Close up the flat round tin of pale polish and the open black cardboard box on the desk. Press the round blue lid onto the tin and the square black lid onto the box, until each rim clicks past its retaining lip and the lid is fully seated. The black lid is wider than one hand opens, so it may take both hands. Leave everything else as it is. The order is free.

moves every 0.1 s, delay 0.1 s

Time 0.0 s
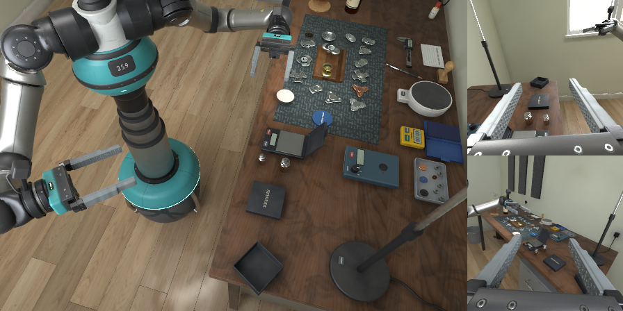C558 R446642334587507548549494413080e363674352 L525658412479507402402500521080e481676500

hold
L503502500502498501500
L509506501504495502500
L517511501507490503500
L525516502511485506500
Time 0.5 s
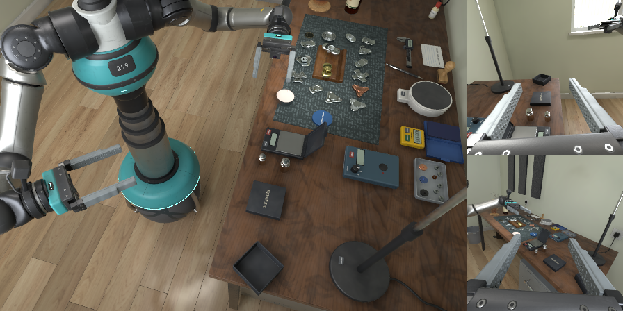C558 R446642334587507548549494413080e363674352 L529660412487512402401497513080e480674502

L530520503515481507500
L534522504516479508500
L536523505517478508500e508481510
L536524506517478508500e512486504
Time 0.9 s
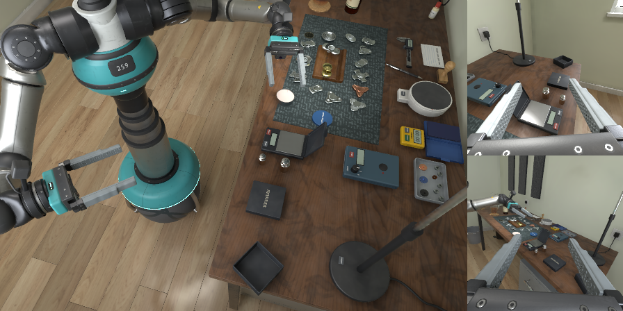C558 R446642334587507548549494413080e363674352 L543669414512535407403486482080e482666507

L535524506517478508500e515491499
L534525506517478508500e519496494
L534526507517477508500e523496491
L534528509517477508500
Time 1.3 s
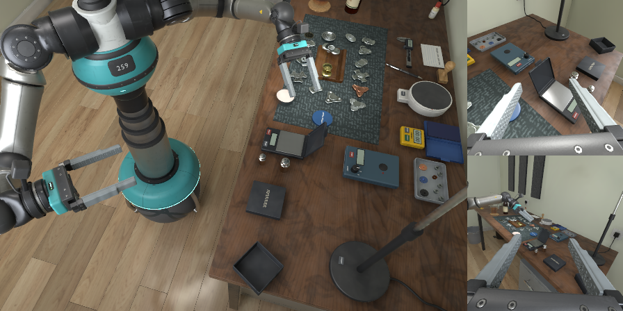C558 R446642334587507548549495413080e363674352 L557680416534559427416484448080e490664505

L532531509517478509500
L530533509517478509500
L527535508517478508500
L524536508516480507500
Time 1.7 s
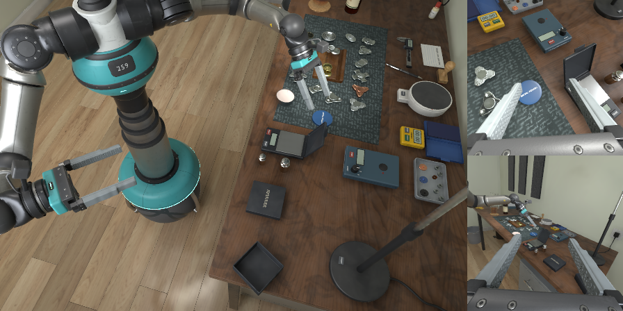C558 R446642334587507548549494413080e363674352 L570694419544579457439491421080e504656499

L518531507512484506500
L512524506509488504500
L506515503505493502500
hold
